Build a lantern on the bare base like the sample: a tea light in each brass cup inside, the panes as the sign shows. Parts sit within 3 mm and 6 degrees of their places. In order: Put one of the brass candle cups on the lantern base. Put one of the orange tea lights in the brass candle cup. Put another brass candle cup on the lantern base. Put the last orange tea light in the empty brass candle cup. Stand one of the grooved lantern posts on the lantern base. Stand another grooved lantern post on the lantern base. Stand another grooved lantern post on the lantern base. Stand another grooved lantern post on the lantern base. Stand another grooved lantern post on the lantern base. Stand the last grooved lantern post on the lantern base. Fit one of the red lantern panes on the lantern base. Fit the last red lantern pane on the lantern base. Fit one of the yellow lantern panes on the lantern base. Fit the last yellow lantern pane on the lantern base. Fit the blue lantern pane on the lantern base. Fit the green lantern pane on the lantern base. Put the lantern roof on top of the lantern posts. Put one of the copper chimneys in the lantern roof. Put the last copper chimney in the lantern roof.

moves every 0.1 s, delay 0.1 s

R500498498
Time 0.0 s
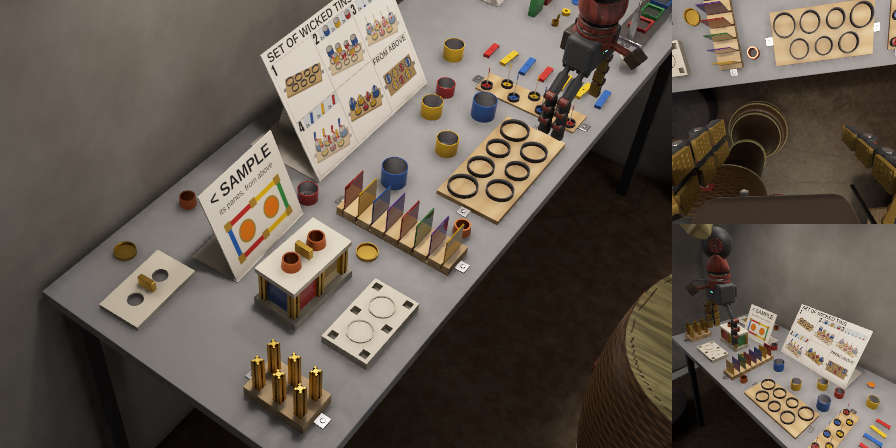C547 R616763564500600501566500575132e641626488

R500498498 B501498500
B505494500
B510487500
B516480500
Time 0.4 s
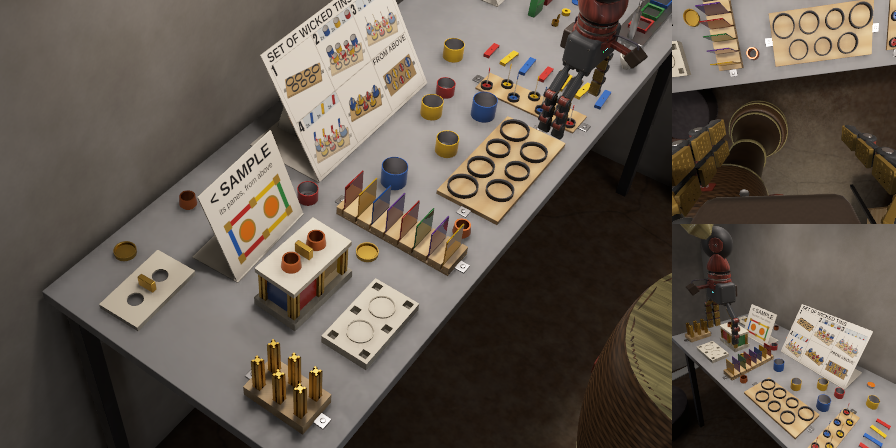C547 R616763565500600501566500575132e641626489

B521474500
B525468500
B529463500
B533458500
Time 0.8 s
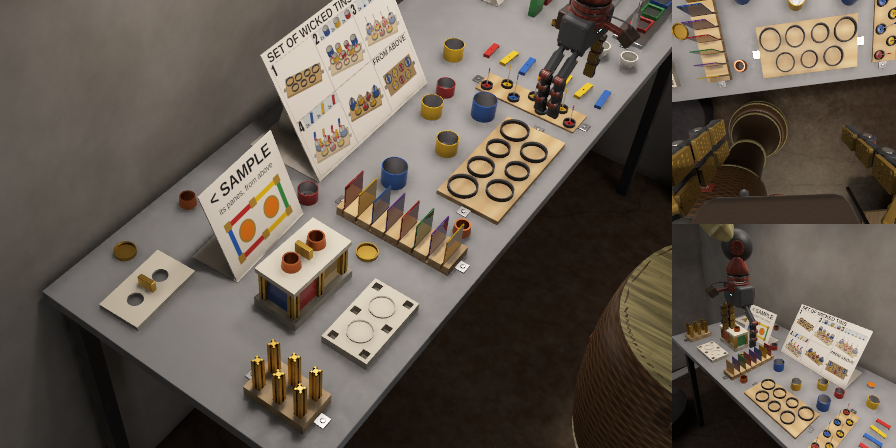C547 R616763581500600501566500575132e641627503

B536454499
B539451499
B541449500
R501499500 B541447500
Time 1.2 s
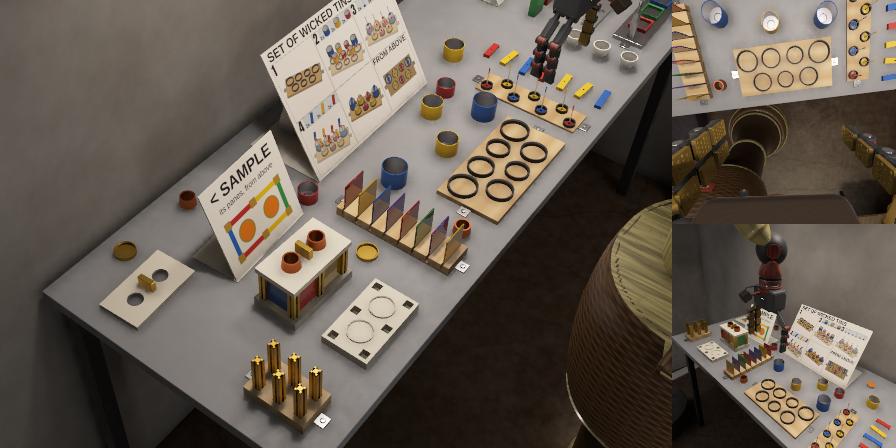C547 R618763605500600501566500575132e643626526

B542446500
B542447499
B541449499
B538451500
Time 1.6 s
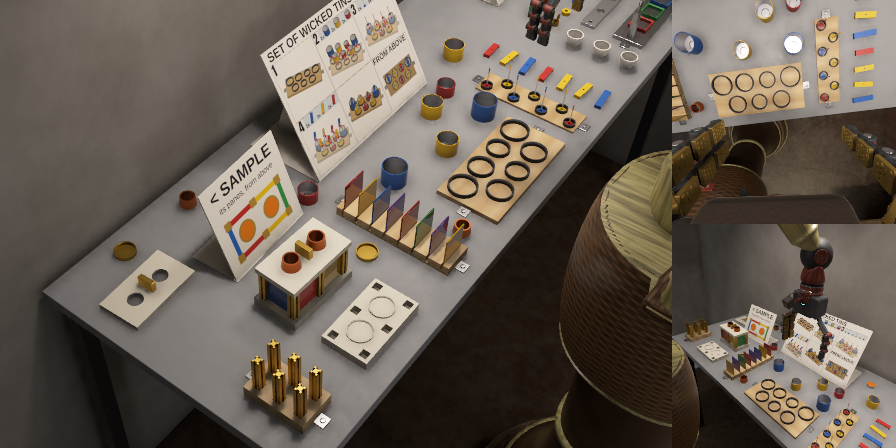C547 R619764634500600500566500575132e644626554

B536453500
B534457500
B530462500
B526468500
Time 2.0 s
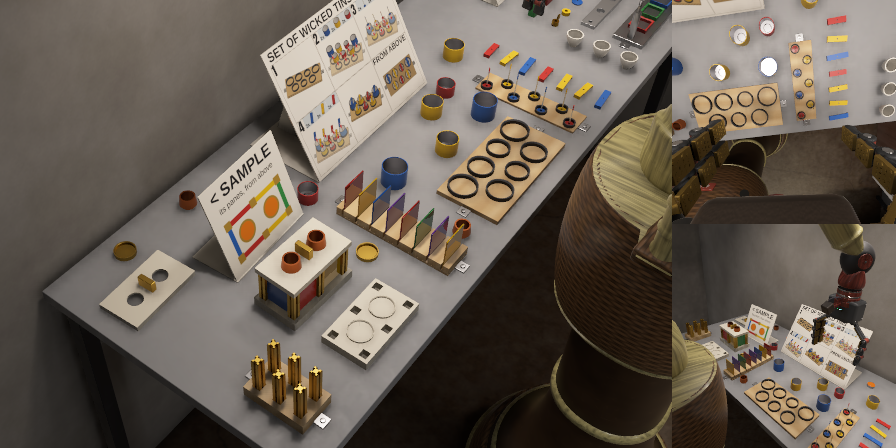C547 R621763657500600500566500575132e646626578

B521473500
B516479500
B511485500
B506493499
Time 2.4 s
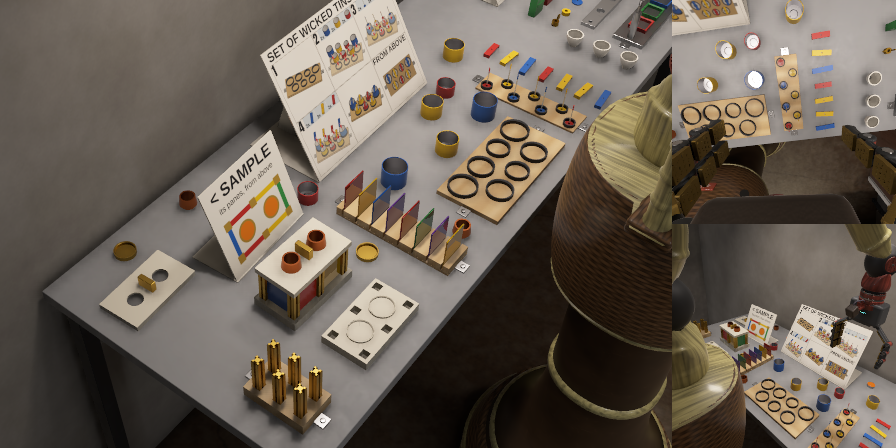C547 R621764670500600500566500575132e647626593

hold
hold
hold
hold
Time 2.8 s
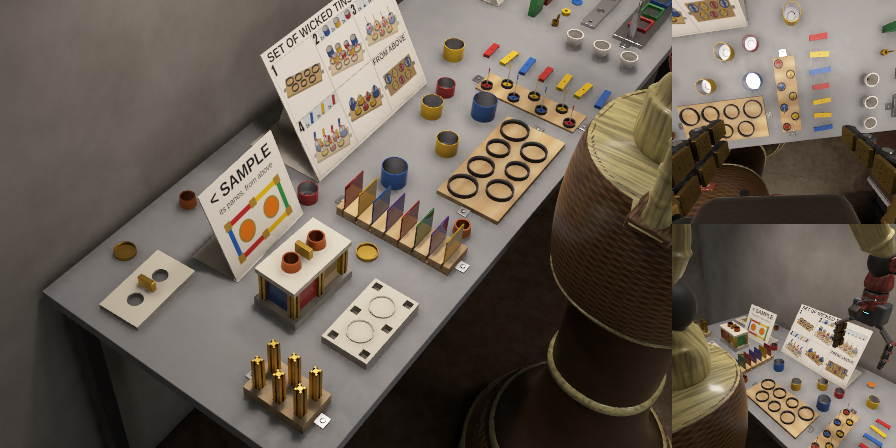C547 R621763671500600501566500575132e647626595

hold
hold
hold
hold
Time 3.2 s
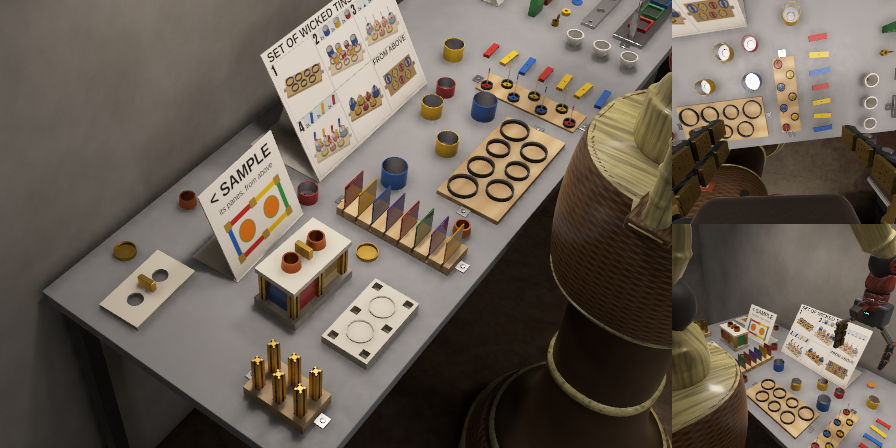C547 R622764672500600500566500575132e647626596

R499498497500500500460
R496499493500500500460
R491501487500499500460
R483502475500497500500
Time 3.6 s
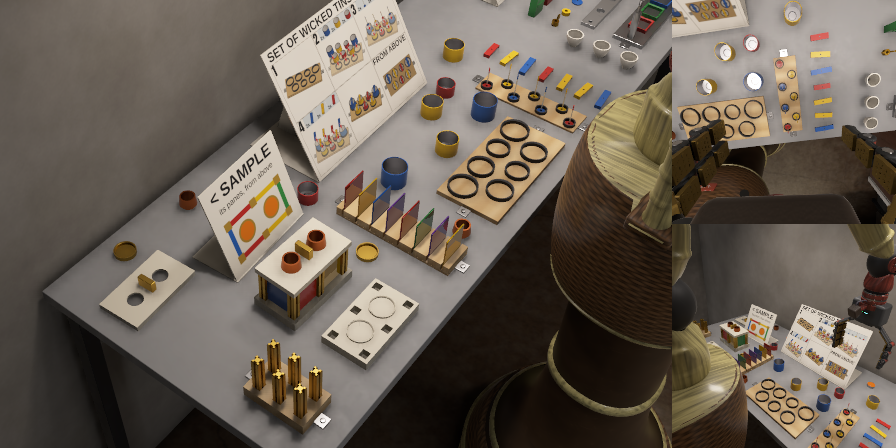C547 R620764671500600500566500575131e647626596

R476504465500494500460
R470505457500489500460
R467506454500485500460
R466506454500483501460
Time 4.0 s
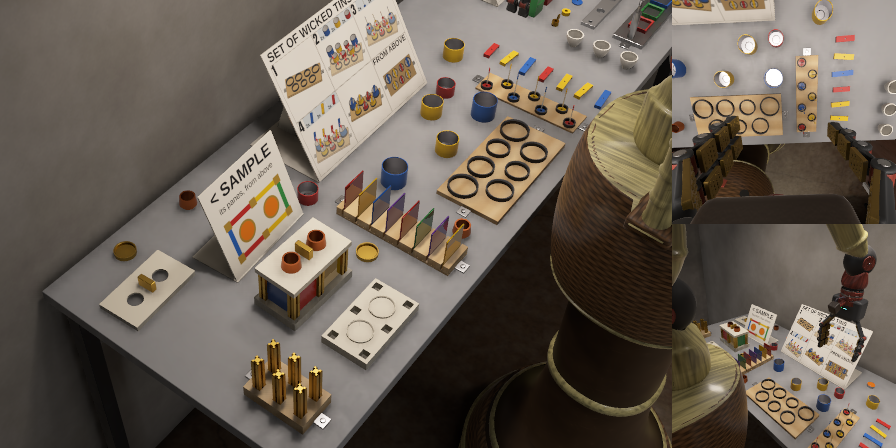C547 R610766656500600501557499582101e643625589

R466506453499482501465
R467506453499482501500
R467507454499482501500
R467507454499482501500
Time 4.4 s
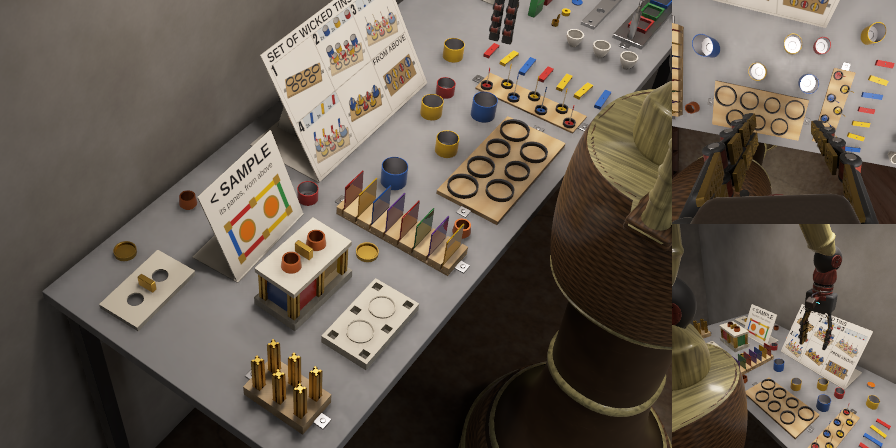C547 R595770637501600501535499594065e639624582

R467507454499482501500
R467507454499482501500
R466507454499482501500
R466507454499482501500
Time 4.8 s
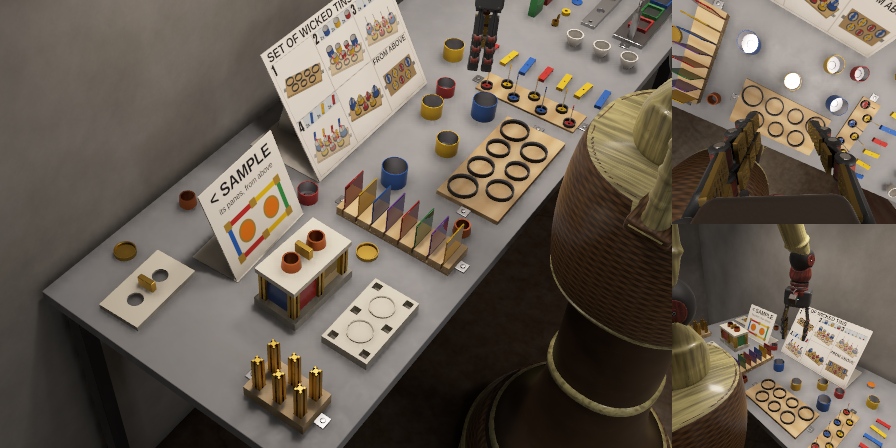C547 R580773618500600501510499600062e633624575

R467507455499482501500
R467507455498482501500
R467507455498482501500
R467508455499482501500
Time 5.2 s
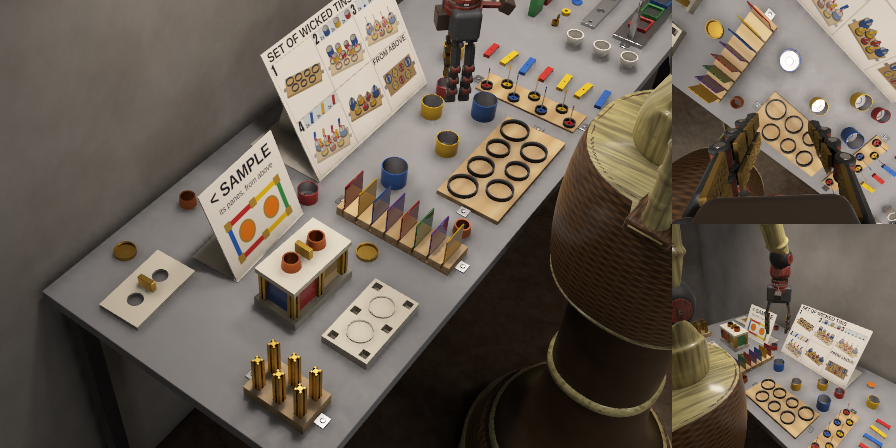C547 R566776599501600501484499599062e625626570

R467508455499482501500
R466508455499482501500
R467508454498482501500
R467509455498482501500
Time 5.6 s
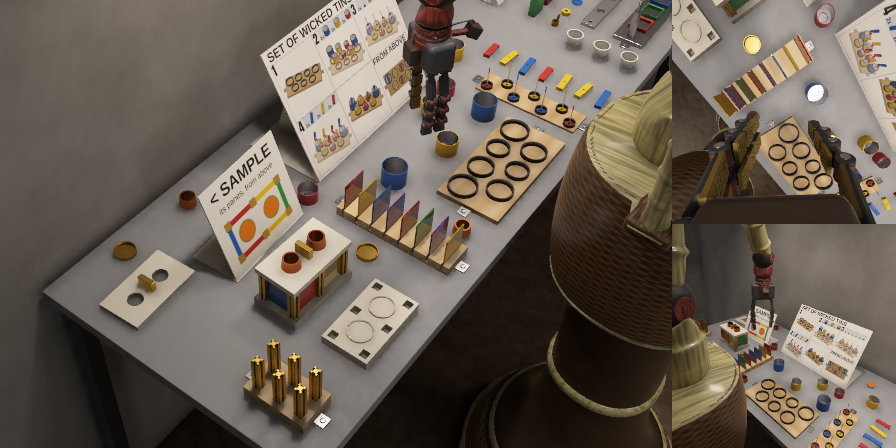C547 R551780581501600502459499591062e615629564

R467509456499483501500
R468510457499484501500
R470510459499487501500
R475509467499491501500
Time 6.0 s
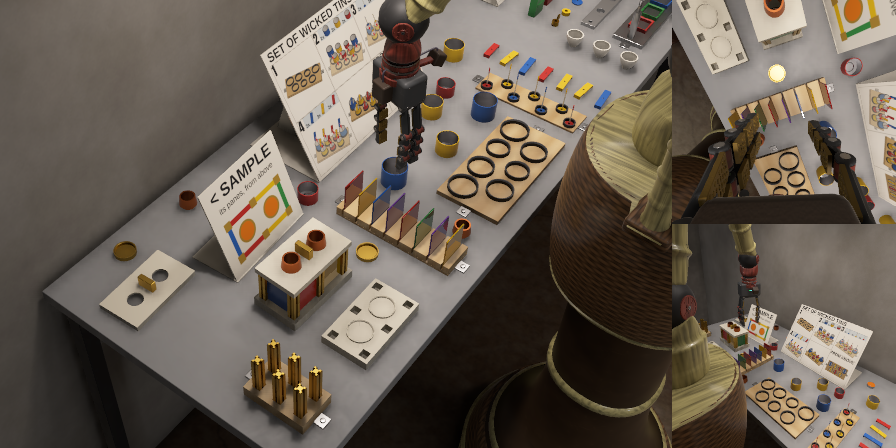C547 R537785562501600501439500579062e604634556

R481508475499495501500
R489506484
R495505491
R499502497
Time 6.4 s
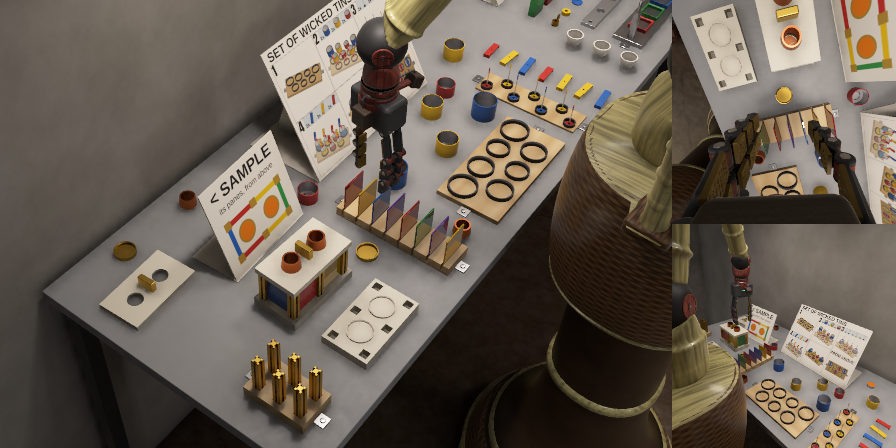C547 R529789552500600501434500575062e597639551

hold
hold
hold
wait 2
R502497500
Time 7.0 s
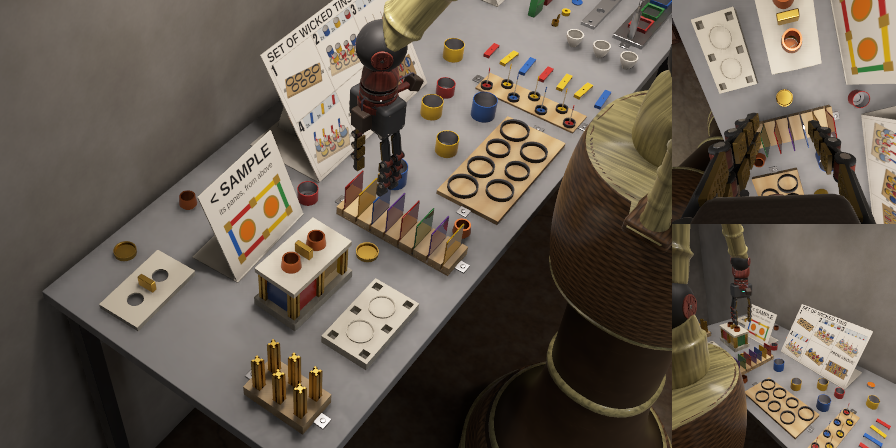C547 R529789552500600500434500575062e596640551

hold
hold
R502498501
hold
hold
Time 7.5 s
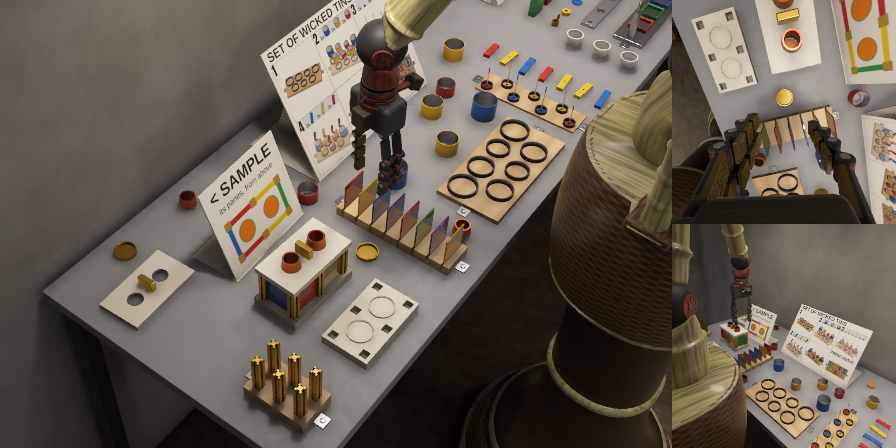C547 R529789552500600500434500575062e597639551

R502501500e495506499
R502507500e494511500
R502514500e494518499
R501520500e493523500
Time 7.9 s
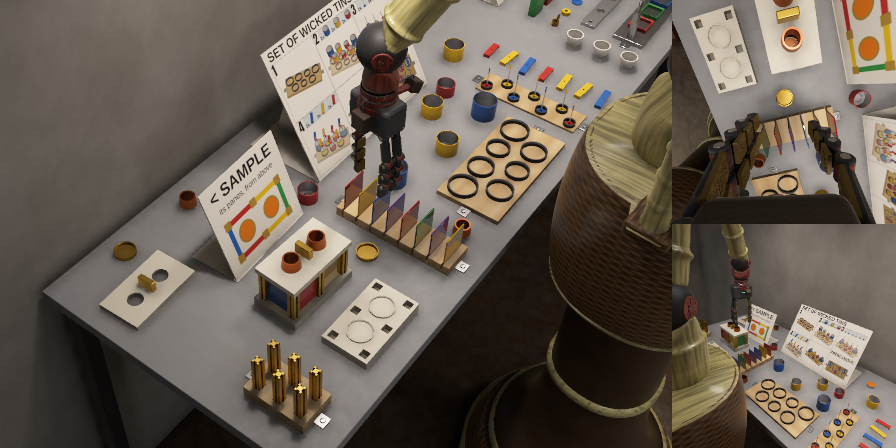C547 R529791552500600500434500575062e596641551

R501521500e493523500
R501517500e495520500
R502513500e496519500
R503514500e496519500
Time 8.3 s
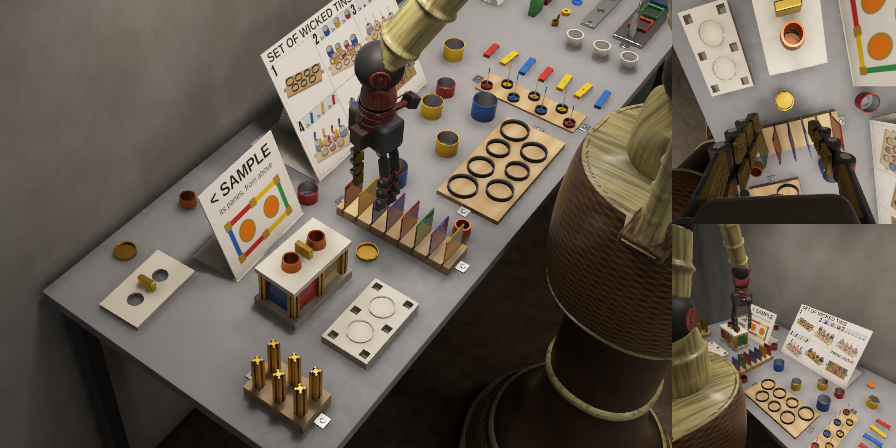C547 R529800552500600500434500575062e595649551

R502514500e496519500
R501513500e496519500
R501514500e496519500
R501514500e496519500
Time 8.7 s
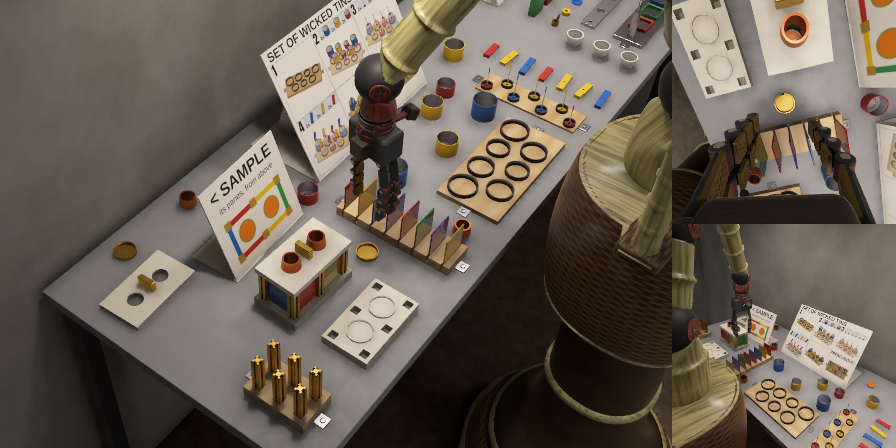C547 R529807552500600500434500575062e595655551

R502514500e496519500
R502512500e497518500
R502512500e497518500
R502514500e496519500
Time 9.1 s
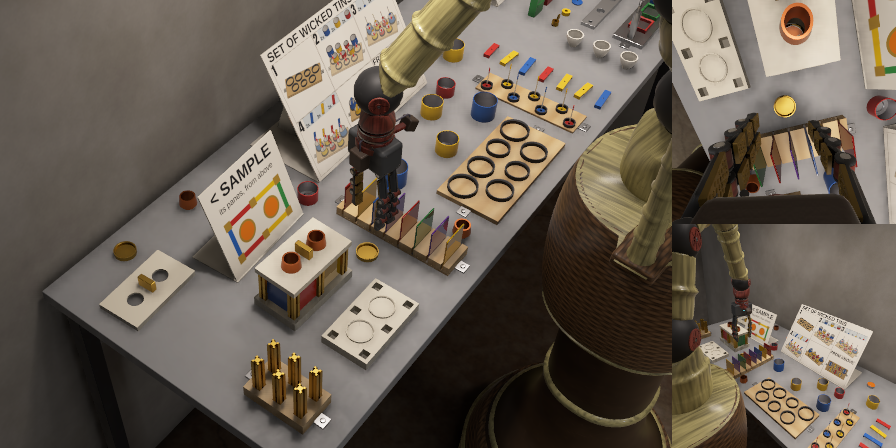C547 R529813552500600500434500575062e595662551

R501514500e496519500
R501514500e496520500
R501515500e496520500
R502515500e496520500
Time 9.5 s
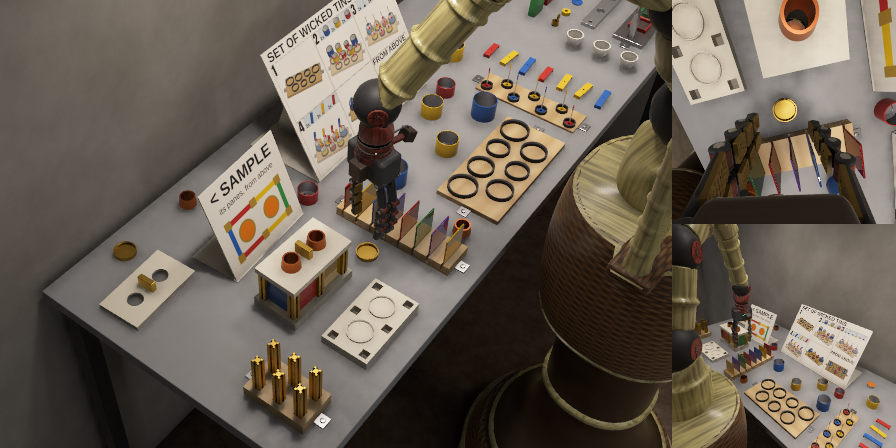C547 R529820552500600500434500575062e595668551

R502515501e496519500
R501513501e497519500
R501514500e496520500
R501514500e497519499
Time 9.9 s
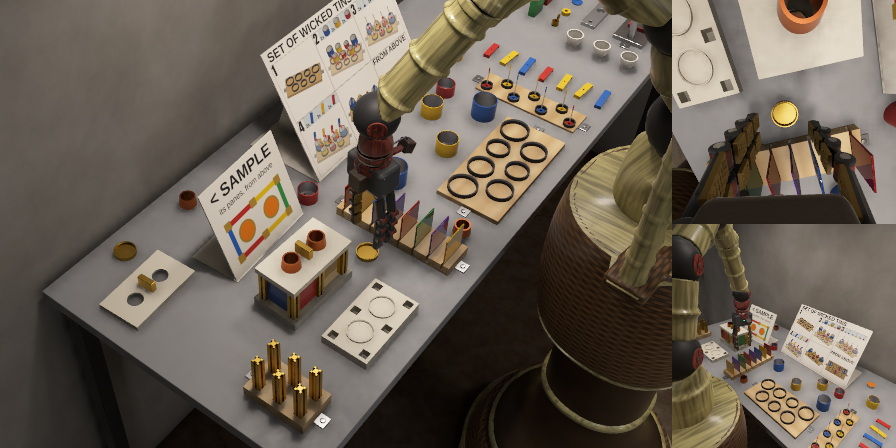C547 R529826552500600500434500575062e595675551

R502511500e498517500
Re500512500
hold
hold
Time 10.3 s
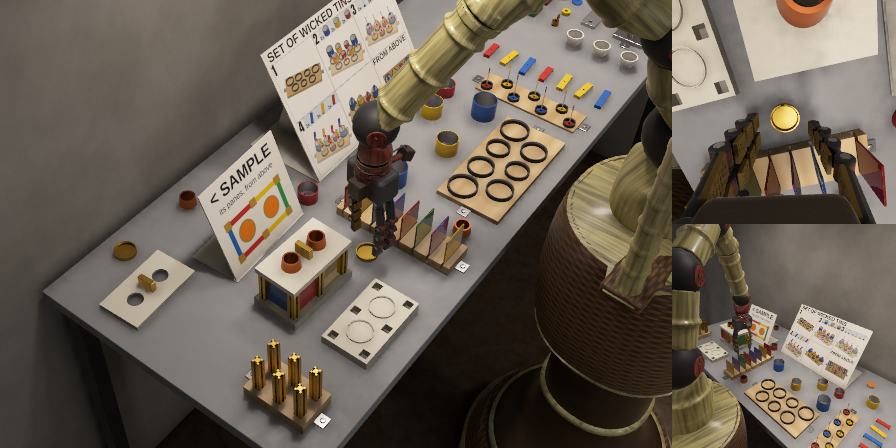C547 R529830552500600500434500575062e596681551

hold
hold
R501503500
R501508500
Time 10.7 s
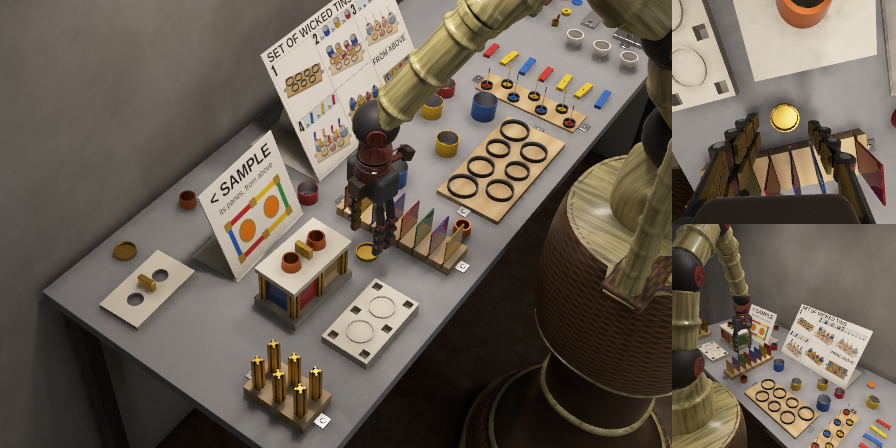C547 R529830552500600500434500575062e596681551

R501514501
R500517501
R501516501
R502513500
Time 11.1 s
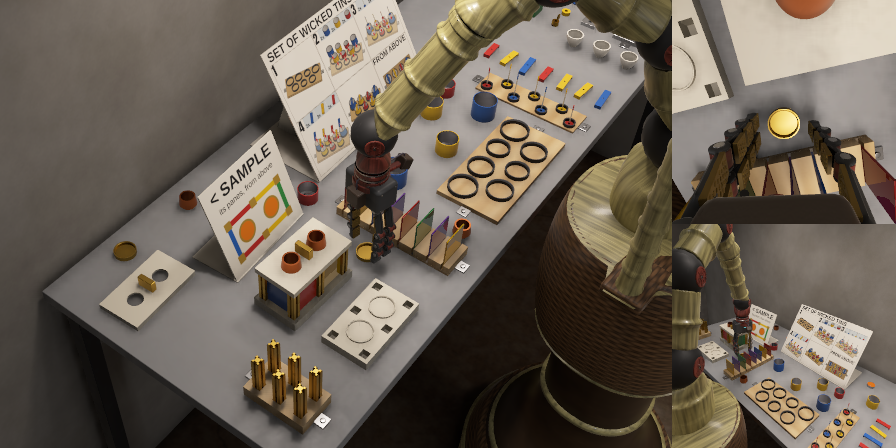C547 R529837552500600500434500575062e593684551

R502508500499500500500
R502504500
R501501500
hold
